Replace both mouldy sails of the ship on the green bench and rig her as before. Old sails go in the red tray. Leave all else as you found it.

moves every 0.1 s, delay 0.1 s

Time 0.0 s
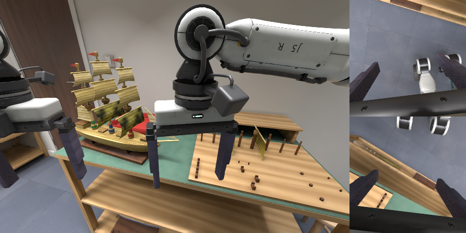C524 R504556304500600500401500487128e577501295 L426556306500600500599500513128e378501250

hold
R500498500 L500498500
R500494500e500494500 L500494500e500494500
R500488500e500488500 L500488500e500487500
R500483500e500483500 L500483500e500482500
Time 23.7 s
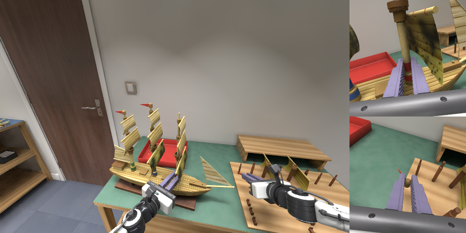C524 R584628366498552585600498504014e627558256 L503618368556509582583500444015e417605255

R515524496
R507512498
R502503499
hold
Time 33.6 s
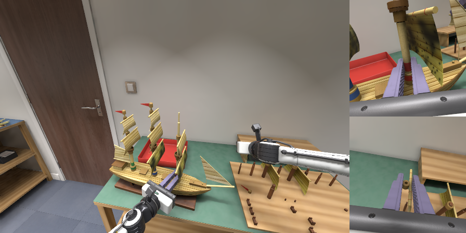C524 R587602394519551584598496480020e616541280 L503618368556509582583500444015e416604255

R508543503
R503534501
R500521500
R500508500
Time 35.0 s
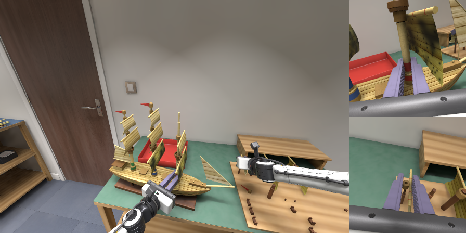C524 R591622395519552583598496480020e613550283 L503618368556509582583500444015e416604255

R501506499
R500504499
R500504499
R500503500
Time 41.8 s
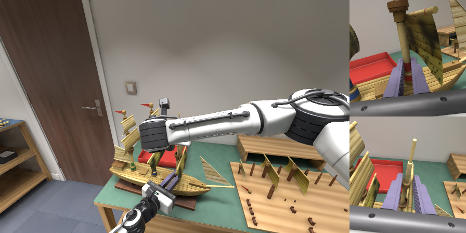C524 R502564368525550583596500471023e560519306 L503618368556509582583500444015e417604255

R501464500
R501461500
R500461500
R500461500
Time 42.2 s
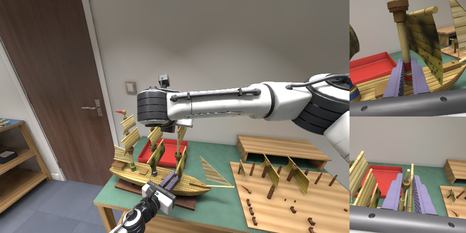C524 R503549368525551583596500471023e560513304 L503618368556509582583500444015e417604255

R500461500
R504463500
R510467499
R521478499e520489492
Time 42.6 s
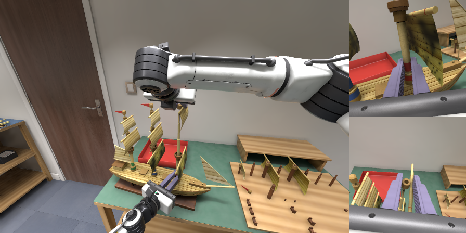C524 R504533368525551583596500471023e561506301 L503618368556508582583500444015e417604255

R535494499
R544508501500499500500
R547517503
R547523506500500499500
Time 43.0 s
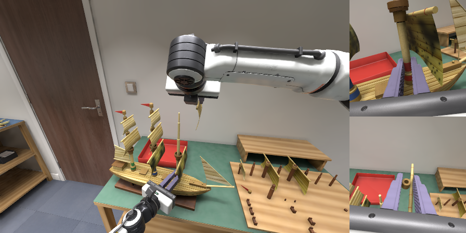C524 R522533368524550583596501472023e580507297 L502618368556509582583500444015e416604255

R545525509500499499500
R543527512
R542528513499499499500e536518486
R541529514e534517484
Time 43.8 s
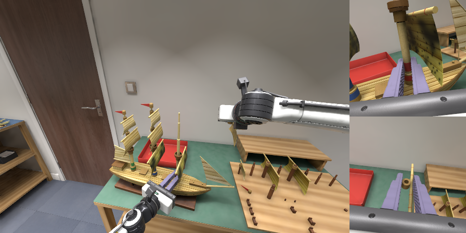C524 R558556378522550584597498476023e608523286 L502618368556509582583500444015e417604255

R540530512500499500500
R540531512500499499500
R540531512500498499500
R539532512
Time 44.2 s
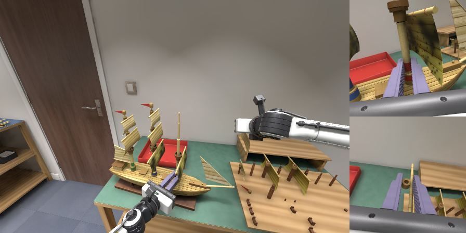C524 R576570383521550584597497478023e617531277 L502618368556509582583500444015e417604255

R539533512500499500500
R538533512500499499500
R537534512e505507492
R534536511e503506496
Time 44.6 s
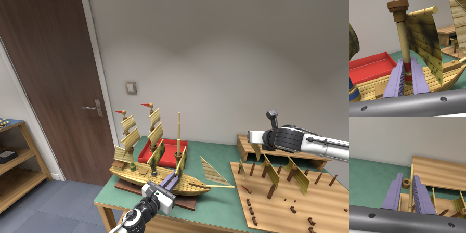C524 R594585388519550584598496480023e622537271 L502618368556509582583500444015e417604255

R531539509500499500500e501509499
R523544506e497511502
R512547503
R504543501
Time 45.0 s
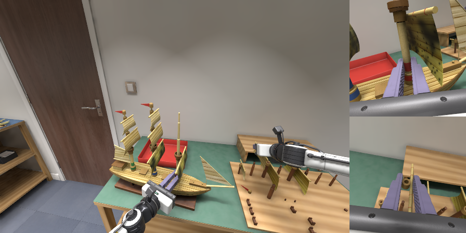C523 R606603392518550584598496481023e622541270 L502618368556509582583500444015e416604255

R501533500
R500520500
R499508500
hold
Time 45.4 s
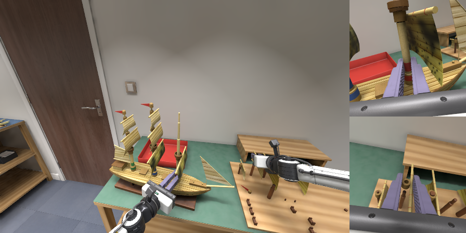C524 R606616392519550584598496481023e620546274 L502618368556509582583500444015e416604255

hold
R500500500
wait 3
R500501500
R500503499
R500504499501500500500
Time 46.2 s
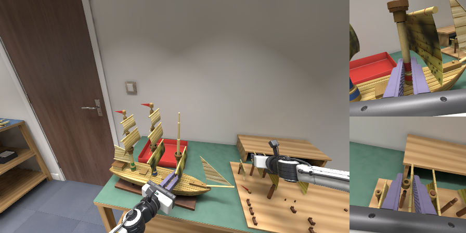C524 R606616392519550584598496481023e620546274 L503618368556509582583500444015e417604255

R501505500
R501505500
R500505499
R500505499
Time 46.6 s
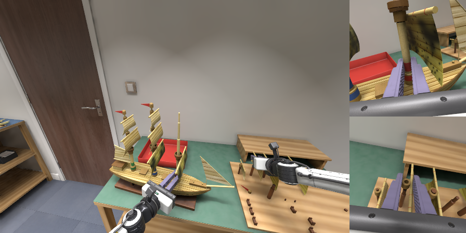C524 R607618391519550585598496481023e620548274 L503618368556509582583500444015e416604255

R501505499
R501505499
R500504500
R499503500
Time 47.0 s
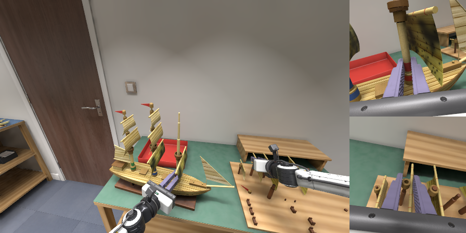C524 R607621391519550585598496481023e619549274 L503618368556509582583500444015e416604255

R499503500
R500504500
R500505500
R500506500
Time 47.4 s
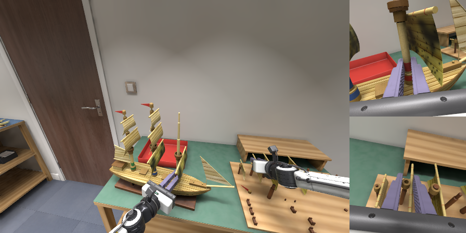C524 R607622391519550585598496481023e619549275 L503618368556509582583500444015e417604255

R500506500
R500505500
R500505500
R500505500
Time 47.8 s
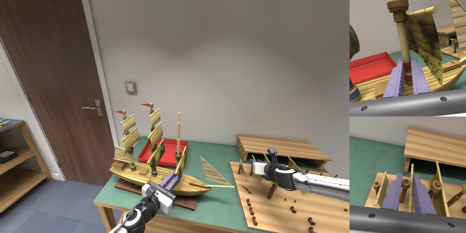C524 R607625391519550585598496481023e618551275 L503618368556509582583500444015e416604255

hold
hold
R500500500501500500524
hold
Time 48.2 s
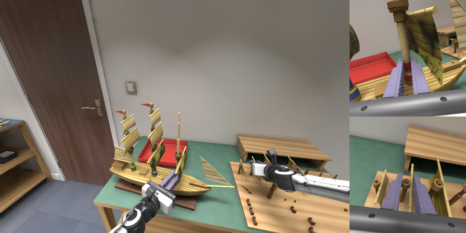C524 R607626391519550585598496481023e618551276 L503618368556509582583500444015e416604255

hold
hold
hold
hold
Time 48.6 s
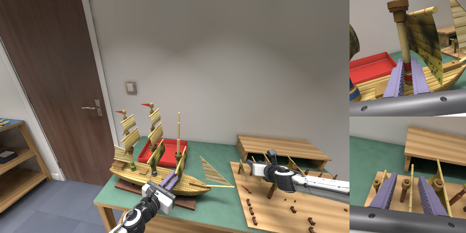C524 R607626391519549585598496481047e618552276 L502618368556509582583500444015e417604255

R500499500
R499493493
R497484484
R493476477
R488473473
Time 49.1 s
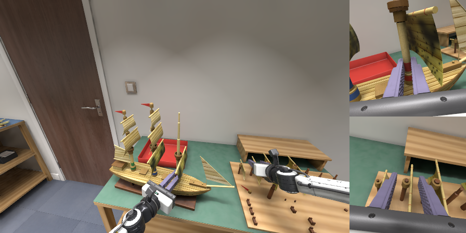C524 R606622388519549585598496481047e620550272 L503618368556509582583500444015e416604255

R480472472
R471472472499500501500
R464475473
R460477475499500501500e500492502
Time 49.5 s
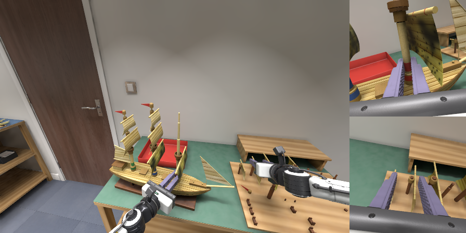C524 R597610375518549585598497481047e626545264 L502618368556508582583500444015e417604255

R458478477498500502500e497493507
R456480477497499503500
R455481477496498503500
R455481478496498504500
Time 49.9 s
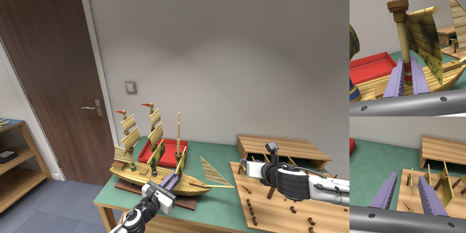C524 R576599363516553583598500482047e624542267 L503618368556509582583500444015e417604255

R455482478495497504500
R454482479495497505500
R453483480495497505500e482489525
R452485481496497504500
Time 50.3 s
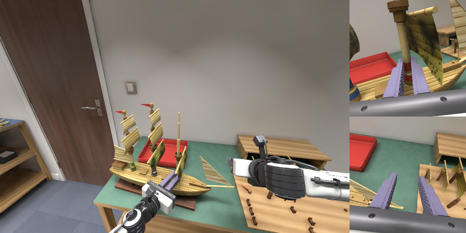C524 R558592355509559580599504485047e621541273 L503618368556509582583500444015e417604255

R451487483497498503500
R451488486498500503500
R450489492500502501500
R450492497502504498500e439492542
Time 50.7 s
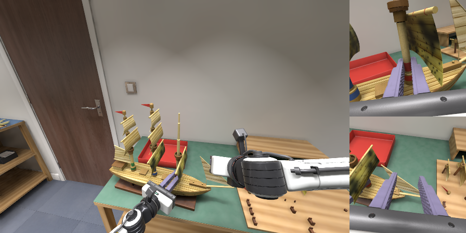C524 R533585347504563578599509487047e602536294 L502618368556509582583500444015e417605255

R451495505505507496500
R452496512507508494500
R455499518507508494500
R459500525507507495500
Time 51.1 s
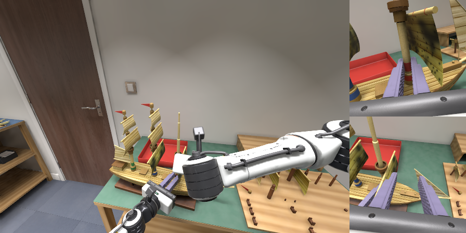C524 R515583350516557580597504478047e578535306 L503618368556509582583500444015e417604255

R469501526505504497500
R479502522502501498500
R489501515
hold
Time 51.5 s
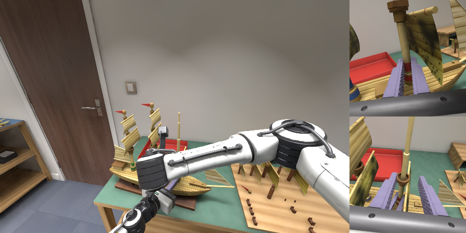C524 R500583361526550582595500470047e556536309 L503618368556509582583500444015e417604255

hold
R500500500
hold
R501504504
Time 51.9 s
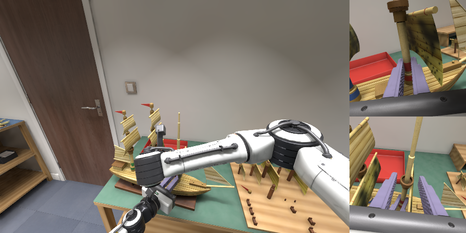C524 R500583362525550583596500471047e557536309 L503618368556509582583500444015e417604255

R503509510501500501500
R503511511
R502509509
R502508508
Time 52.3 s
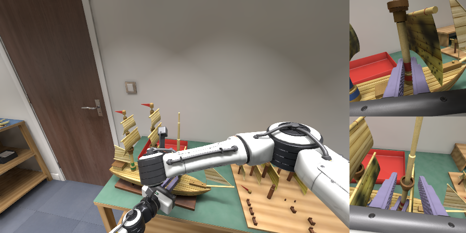C524 R500586365525550583596501471047e558538309 L502618368556509582583500444015e417604255

R502508507
R502505505
hold
hold
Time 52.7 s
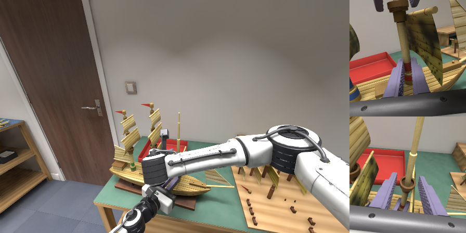C524 R501590368525550583596501471047e558540309 L502618368556509582583500444015e417604255

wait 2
R500500500500500500460
R500500500500500500460
R500500500500500500460
hold
R500500500500500500490
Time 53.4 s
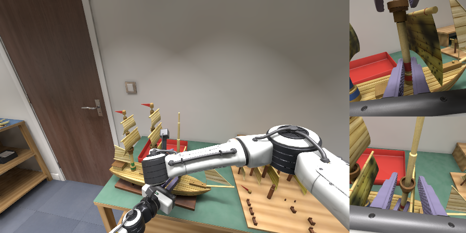C524 R501590368525550583596501471034e558540309 L502618368556509582583500444015e417604255

R500500500500500500490
R500500500500500500490
R500492500
R500482500
R500472500
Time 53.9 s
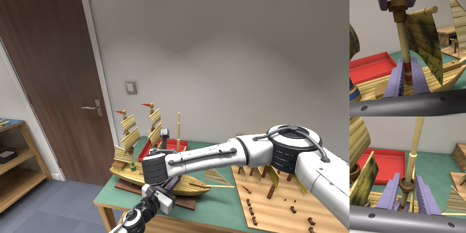C524 R501587368525550583596501471034e559538309 L503618368556509582583500444015e417604255

R501466500
R501463500
R500463500e501477497
R500464500
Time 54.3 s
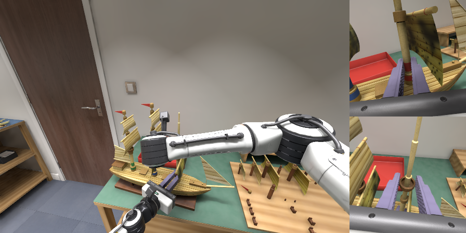C524 R502574368524550583596501471034e560532309 L503618368556509582583500444015e417604255

R500463500
R501463500
R501463500
R500464501
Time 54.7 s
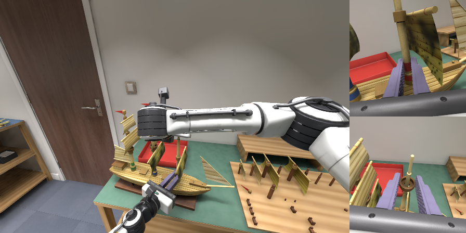C524 R502557368525550583596501471034e560523307 L503618368556509582583500444015e416604255

R500464501
R500463500
R500463500
R504467499
